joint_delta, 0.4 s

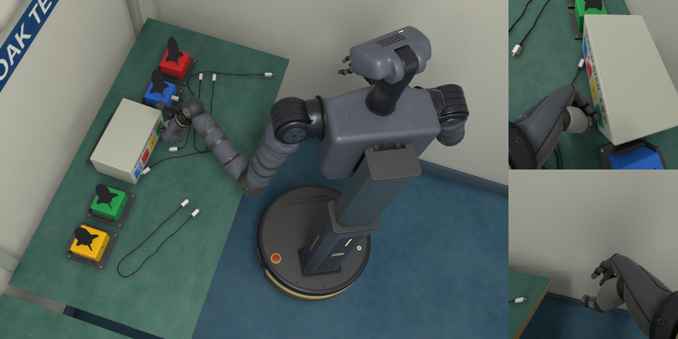R joints 7 30 -41 132 -5 -74 97, 452 -80 143, 32 56 -76, 87 -50 -1, 23, tips 15 21 125, 15 73 125, 6 44 74, -10 40 66, -21 40 59. L joints -11 15 41 109 -5 -91 139, 311 610 55, 61 37 -70, 79 -35 50, 0, tips 7 -46 122, 18 -43 122, 6 -44 73, -10 -41 65, -21 -39 59. Torso joints 762. Base. Camera -564 477 1635, 39 -10 -91, -14 -99 5

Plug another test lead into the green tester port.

Rt500500500i500500500m500500500r500500500l500500500 L496495514503519512494500t507501501i500495502m500500496r500500496l500499497 B500500500
